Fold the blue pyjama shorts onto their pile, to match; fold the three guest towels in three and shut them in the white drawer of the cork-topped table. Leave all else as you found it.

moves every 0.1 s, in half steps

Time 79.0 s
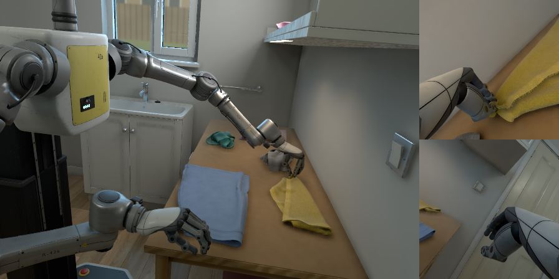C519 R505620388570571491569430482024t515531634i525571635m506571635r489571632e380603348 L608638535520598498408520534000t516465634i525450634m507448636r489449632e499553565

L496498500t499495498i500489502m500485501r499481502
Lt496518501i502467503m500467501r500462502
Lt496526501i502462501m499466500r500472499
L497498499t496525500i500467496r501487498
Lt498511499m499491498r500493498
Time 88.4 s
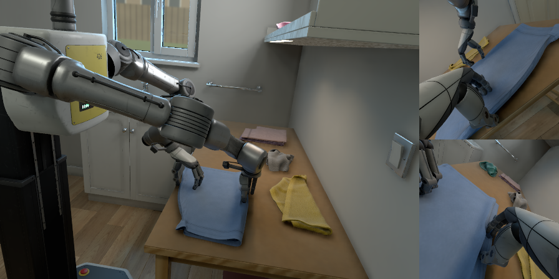C519 R547642488501600501522499597046t513519634i525581635m506582635r489582632e494550403 L490642501504600499403504523056t513485634i524413635m506414634r489412631e475565591

R496508498 L500506500
Rt500502500 L497504499m500499501
hold
Li501499501
Rt500502500 Lm501499501
Rt500503501m500500501
R496506498i500497500m500497500r500496500 L499506498t501497500i501503500m500503501r500504500
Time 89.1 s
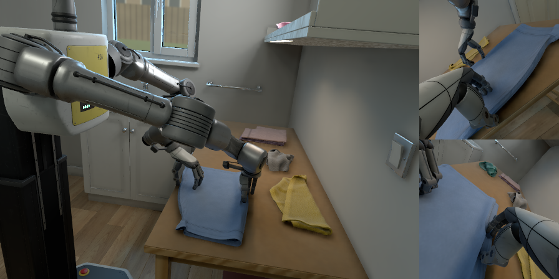C519 R547641488501600502523498597046t513519634i525581635m506581636r489582632e494549403 L490642501503600499403504523055t513485634i525414636m507414635r489412631e475565591

Rt501505500i500496500m500495500r500494500 L501506497t501495500i500505500m500505500r500505500
R496506498t501506500i500496500m500494500r500494500 L501504497i500505500m500505500r500505500
Rt500502500i500496500m500495500r500494500 L499504498t501496500i500505500m500505500r500505500
R494504499t500501500i500496500m500494500r500494500 L499504498t501496500i500506500m500505500r500505500
Ri500496500m500494499r500494500 L500504500m500505500r500505500
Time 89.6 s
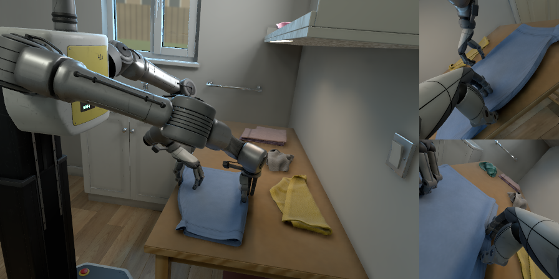C519 R547641488501600502522498597038t513520634i525574635m507574636r489572632e494549402 L492642501503600499403503523043t514479634i524419636m506420635r489421631e475565591

R496504498i500496500m500494499r500494500 L499504498t501497500i500506500m500505500r500505500
Ri500496500m500494500r500494500 L499506498t501496500i500506499m500505500r500505500
R495504496503500501500i500495500m500495500r500494500 L499504498i500507499m500505500r500505500
Ri500495500m500495500r500494500 L499504498502500503500t501496500m500505500r500505500
Ri500495500m500494500r500494500 L499504498i500505500m500505500r500505500
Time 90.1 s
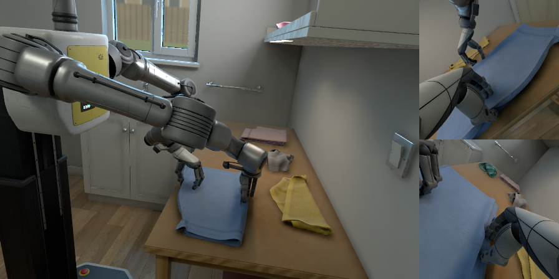C519 R547641487500600502522498597031t514520634i525567635m507567636r489562632e494549402 L493642501503600499403503523033t515474634i525425635m507425635r489429631e476565590

Ri500495500m500494500r500494500 L499504498t501497500i500504500m500505500r500505500
Ri500495500m500493499r500494499 L500506500t501497500i500505500m500505500r500505500
Ri500495500m500492499r500494499 L500504500t501496500i500505500m500505500r500505500
Ri500494500m500493499r500494500 Li500505500m500505500r500505500
Ri500494500m500493499 L499504498t501496501i500506500m500506500r500505500
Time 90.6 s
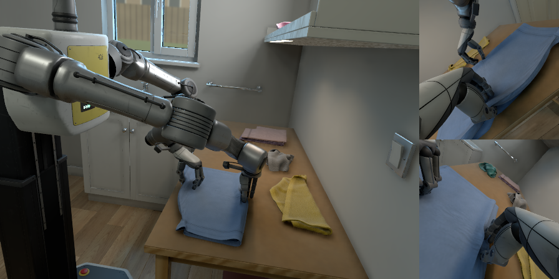C519 R547641487500600503522497597024t514520634i525560636m507560637r489553632e494549402 L493641501503600499403503523024t515470634i525429636m507430636r489437632e476564590

Ri500493500m499492499 L499506498t501496500i500507499m500506499r500505500
Ri500493499m499492499 L499506498t501495500i500507499m500507499r500505500
R496504498502500499500t501508500i500496499m499496498 L499504498t501494500i500504500m500502500r500506500
Rt502522497i498491497m500493496 Li500501500r500506500
Rt504535491i496485493m499489494 L499504498t501494500r500506500
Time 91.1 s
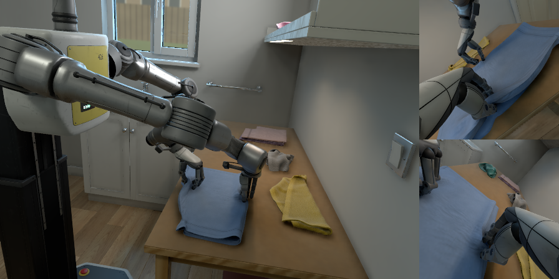C519 R547641487501600503522497597007t515528634i524549634m507555636r489551632e494550402 L494641500503600499403503523015t516464635i525433636m507433636r489446632e477564590

Rt505542485i495482491m499486493 Lt501493499
R496504498t503532487m499488494 L502504499t501492500
Rt503530488 L502504499t501496499i500501500m500501500r500497499
Rt503531487 L502504499t502483494i499508497m500505498r500493499
Rt503531487 L502504499t504470488i498515495m499509497r500494500
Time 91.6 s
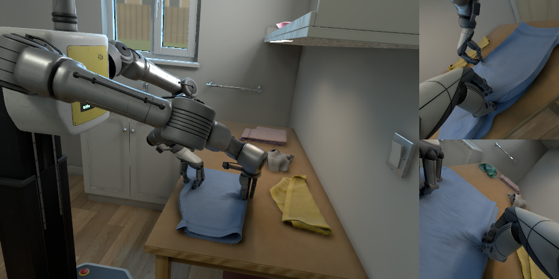C519 R547641488501600503522497597000t516535633i524549634m507552635r489551632e493550402 L495641500502600499403502523004t517456634i525437634m507436635r489443631e477564590

Rt503532487 L502504499t505464483i497519493m499511496r500497500
R496504498t503532487 L502504499t503470485
Rt503532487 Lt503471485i498517493
R496506498t503532487 Lt503471485
Rt504532487 Lt503470485
Rt504532487m498488494 Lt503470485
Rt504532486 Lt503470485
Rt504532487 Lt503470485
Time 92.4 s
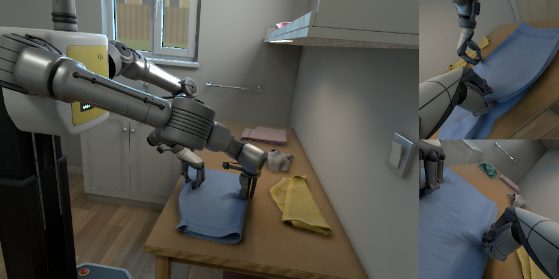C519 R547641488501600503522497597000t516536633i524549634m506553636r489551632e493550402 L496641500502600499403502523000t518455633i525438635m506438634r489441631e477564589

Rt504532487 L499500498500500500500t503471485
Rt504532487 Lt501484492i499507497m500500499r500493501
Rt504532486 L498500501502498499500t497511500i500489501m500486501r500483501
Rt504532486 L497500502t495529501i500479501m500477501r500479500
Rt504532486 L496496500501500497500t494533501i500476501m500479501r500479499
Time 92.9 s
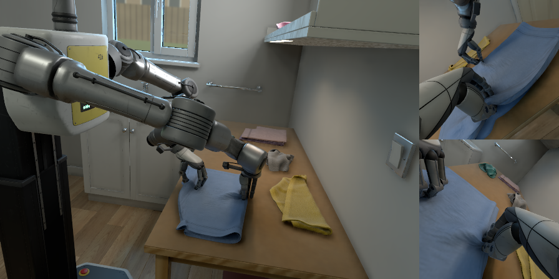C519 R547641488501600503522497597000t516536634i524549634m506553636r489551632e493550402 L495641500503600500403503522035t515473634i525423635m506421635r489422632e477564589

Rt504532486 L494494499500500496500t496522500i500478499m500482499r500486499
Rt504532486 L494496499t499508500i500485499
Rt504532486 L494496499501500497500t500501500i500497500m500498500
Rt504532486 L494496499500500496500i500504501m500503501
Rt504532486 L494496499
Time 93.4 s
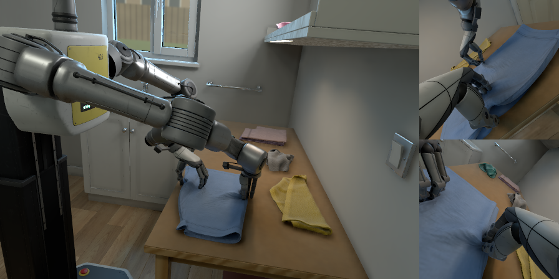C519 R547641488501600503522497597000t516536634i524549634m506553636r489551632e494550402 L494640500506600499403506522060t513486634i525410635m506411635r489412631e476565590

Rt504532486 L493498500499500498500i500503500
Rt504532486 L493498500499500498500m500501500
Rt504532486 L493498500500500496500
Rt504532486 L493498500500500496500
Rt504532486 L491498501
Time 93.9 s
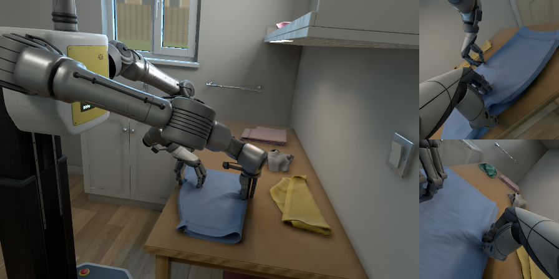C519 R547641488501600503522497597000t516536634i524549634m506553636r489551632e494550402 L493640500509600499403509522058t513486634i524412635m506412635r489412631e475567590

Rt504532486 L491498501501500497500
Rt504532486 L491498501500500496500
Rt504532486 L491498501
Rt504532486 L489500502499500498500
Rt504532486 L489500502500500496500
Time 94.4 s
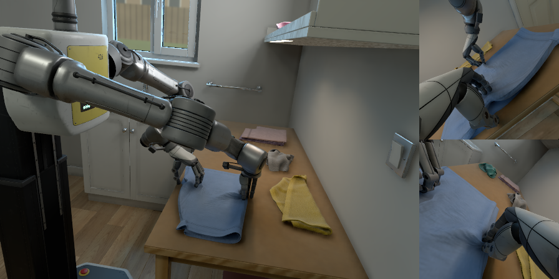C519 R547641488501600503522497597000t516536634i524549634m506553636r489551632e494550402 L491640501511599498403512522058t513486634i524412635m506412635r489412631e473568591

Rt504532486 L491500501
Rt504532486 L493498500
Rt504532486
Rt504532486
Rt504532486
Rt504532486
Rt504532486
Rt504532486
Rt504532486 L500500500
Rt504532486
Rt504532486
Rt504532486 L499498498
Rt504532486
Rt504532486
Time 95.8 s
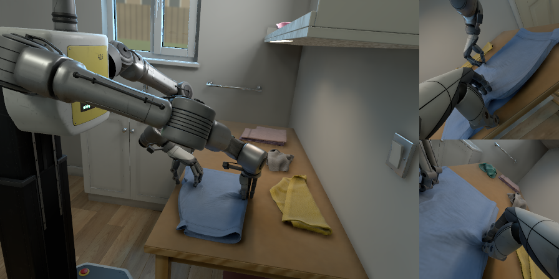C519 R547641488501600503522497597000t516536634i524549634m506553636r489551632e494550402 L490640501513599498403513522058t513486634i524412635m506412635r489412631e472569592

Rt504532486 L499502498
Rt504532486 L499508498499500498500
Rt504532486 L499510498
Rt504532486 L499510498
Rt504532486 L498510497
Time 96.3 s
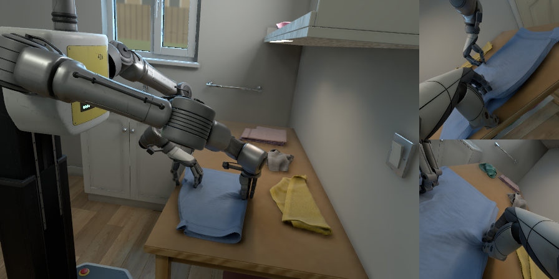C519 R547641488501600503522497597000t516536634i524549634m506553636r489551632e493550402 L490641501513599498403513522058t513486634i524412635m506412635r489412631e471570592

Rt504532486 L498508497499500498500
R496506498501500502500t504532486 L498506497
Rt504532486 L498504497
Rt504532486 Lt500500501
Rt504532486 L498502497
Rt504532486
Rt504532486
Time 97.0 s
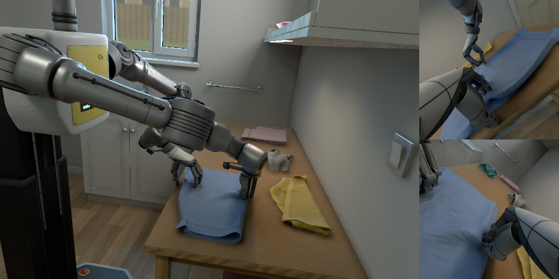C519 R547641488500600504522496597000t516536634i524549634m506553636r489551632e493550402 L490641501513599497403513522057t513486634i524412635m506412635r489412631e471570592

Rt504532486 Lt500501500
Rt504532486
Rt504532486 Lt500499500i500501500m500501500r500501500
Rt504532486 L501504497t501496500i500505500m500505500r500505500
Rt504532486 L502502496t501492500i500508500m500508500r500508500
Rt504532486 L504502495t502489500i500510500m500510500r500510500
Rt504532486 L507502496t502488500i500511500m500511500r500511500
Rt504532486 L507502496t502488500i500504500m500505500r500505500
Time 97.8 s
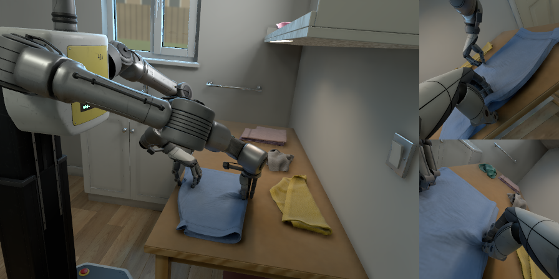C519 R547641488500600504522496597000t516536634i524549634m506553636r489551632e493550402 L491641501513599497403513522036t514478634i524425635m506425635r489425631e471570592

Rt504532486 L507500496499500498500t501495500i500504500m500504500r500504500
Rt504532486 L507500496t501495500
Rt504532486 L505500497t500497499i500501500r500503500
Rt504532486 L505502497499500498500t501488498i500505499m500503499r500506500
Rt504532486 L505502497t502482496i499509498m500505499
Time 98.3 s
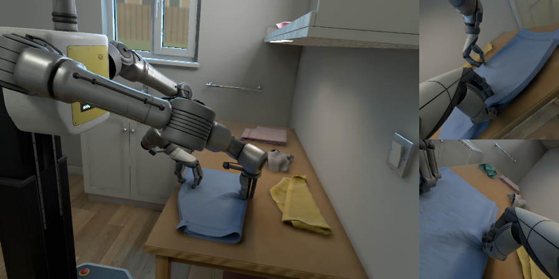C519 R547641488500600504522496597000t516536634i524549634m506553636r489551632e493550402 L493641501514599497403514522022t516468633i524430635m506429635r489431631e472569591

Rt504532486 L505502497t501488497i500507498r500504500
Rt504532486 L505502497t500496499i500503500m500503500r500503500
Rt504532486 L505502497t499503501i500500501r500503500
Rt504532486 L503504498t499504502i500499501r500503500
Rt504532486 L502504499t499504502r500503500
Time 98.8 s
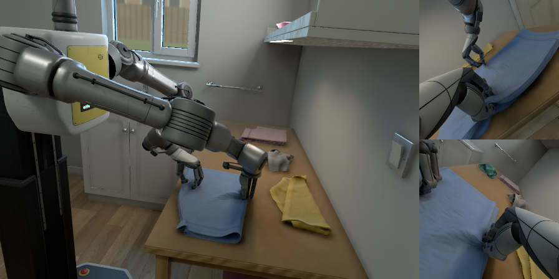C519 R547641488500600504522496597000t516536634i524549634m506553636r489551632e493550402 L494642500514599496404515522012t517462633i524435634m506434634r489436631e472569591

Rt504532486
Rt504532486 Lt499504501m500500501r500502500
Rt504532486
Rt504532486 Lt499504501
Rt504532486 L502504499
Rt504532486 L506506499t499504501
Rt504532486 L508504497
Rt504532486 L509504499
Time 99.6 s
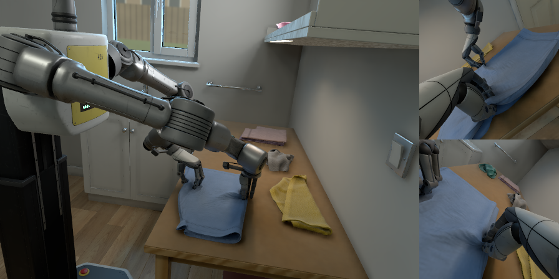C519 R547641488500600504522496597000t516536634i524549634m506553636r489551632e493550402 L495641500514599496403514522015t516465633i524434635m506434635r489438631e472569591

Rt504532486 L509506499
Rt504532486 L509504499
Rt504532486 L511504498
Rt504532486 L512504500502500499500
Rt504532486 Lt500499500
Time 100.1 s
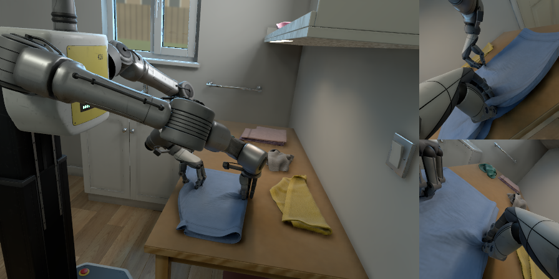C519 R547641488500600504522496597000t516536634i524549634m506553636r489551632e493550402 L497641499513599497403514522019t515469634i524434635m506434635r489438631e473568590

Rt504532486 L504504500
Rt504532486
Rt504532486
Rt504532486
Rt504532486 Lt501493499i500501500m500501500
Rt504532486 Lt502482495i500507498m500504498
Rt504532486 Lt503471490i499513496m500507497
Rt504532486 Lt503469487i498515494m500508496
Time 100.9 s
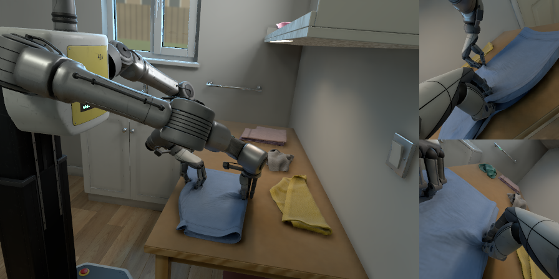C519 R547641488500600504522496597000t516536634i524549634m506553636r489551632e493550402 L498642500513599497403514522002t518457631i524439633m506438634r489438631e473568590

Rt504532486 Lt502478490i498513495r500501500
Rt504532486 Lt502479490m500507498r500502500
Rt504532486 L499502498t502478490i498514495
Rt504532486 Lt502478490i498515494m500508498r500502500
Rt504532486 L499502498t502477489i498516494r500502500
Rt504532486 Lt502476489m499508497r500502500
Rt504532486 L499504498t502476489i497517494m499509497r500502500
Rt504532486 Lt502475488i497517493r500502500
Rt504532486 Lt503474488r500502500
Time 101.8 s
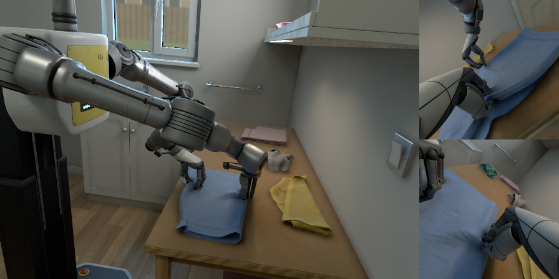C519 R547641488500600504522496597000t516536634i524549634m506553636r489551632e493550402 L498642499514599497404515522000t518456632i524440635m506440634r489443632e473569590

Rt504532486 Lt503473488i498517493m500509497
Rt504532486 Lt503473488m500509496
Rt504532486 Lt503473487i498518492r500502500
Rt504532486 Lt503473487i497519492m499510496
R496500498t504532486 L499498498t503473487
R496492498t504532486 L496490498500500504500t503472487
R496480498t504532486 L497480499501500506500t503472487
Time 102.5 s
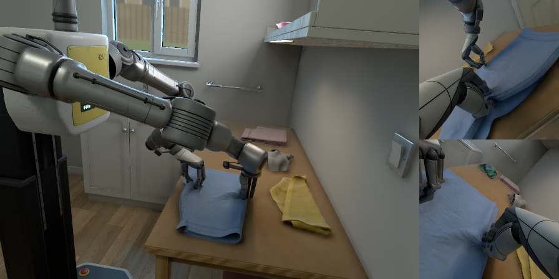C519 R547641488500600504522497597000t516536634i524550634m506552636r489551632e493550401 L498641499512599497403513522000t518455632i522439635m506441635r489445632e473568590

R496468498t504532486 L494468499501500506500t503472486m500510495r500501499
R496460498t504532486 L493460500501500506500t503472486i499520491
R496460498t504532486 L493460500501500506500t503472486r500501500
R496466498t504531486 L496466498501500506500t503472486e515474498
R498474497t504531486 L496476498503498505500t503472486e517480497
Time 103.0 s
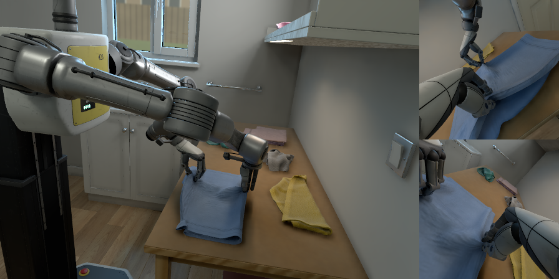C519 R546632487500600504522496597000t516536634i524550634m506551636r489551632e495544398 L497632500507600498403507522000t518455633i524439635m507441635r489445632e476563592

R499484498t504532486 L497486499t503472486
R497492499t504531486 L497494499501500502500t503472486
Rt504531486 Lt503472486
Rt504531486 Lt503472486
Rt504531486 Lt503472486
Rt504531486 Lt503472486
Rt504531486 L498500497t503472486
